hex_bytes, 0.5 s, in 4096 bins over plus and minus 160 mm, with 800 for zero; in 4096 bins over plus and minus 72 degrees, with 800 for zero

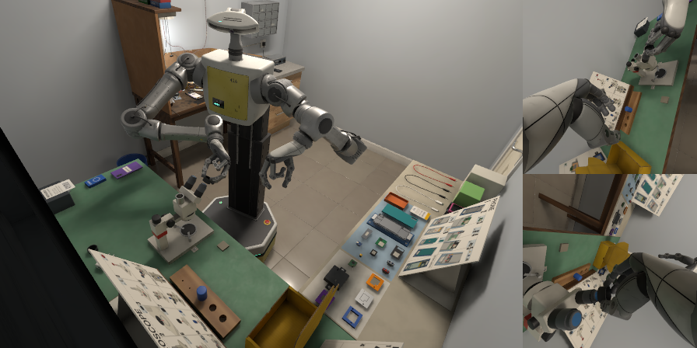R -153 686 826, -45 31 -84, 89 23 -39, 23, tips 15 31 134, 26 72 136, 6 68 135, -12 47 60. L 89 584 688, -1 94 -35, 97 10 22, 38, tips 14 -23 134, 26 -77 135, 7 -77 135, -11 -43 71. Base. Camera 956, 4 62 78, 100 -7 0

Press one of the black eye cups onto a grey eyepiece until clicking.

7FF7F18067BF76B81FEC17F37FE8007FF7F47FA80980D8018008008007FF804801800800800A24800800800800800800800800800800800800800800800
